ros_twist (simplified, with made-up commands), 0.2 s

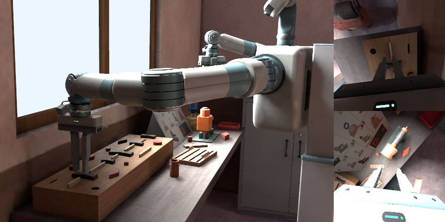R 543 -419 290, 0 0 -100, -73 -68 0, 56. L 494 598 133, 0 0 -100, 97 24 0, 21. Base. Camera -373 1515 528, 51 -84 -17, -85 -52 2

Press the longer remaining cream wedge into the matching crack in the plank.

right_twist: {linear: {x: 0.000, y: 0.000, z: 0.000}, angular: {x: 0.00, y: 0.00, z: 0.00}}
right_gripper: {position: 0.056}
left_twist: {linear: {x: -0.026, y: -0.232, z: 0.001}, angular: {x: 0.01, y: -0.01, z: -0.07}}
left_gripper: {position: 0.021}
cmd_vel: {linear: {x: 0.000, y: 0.000}, angular: {z: 0.00}}
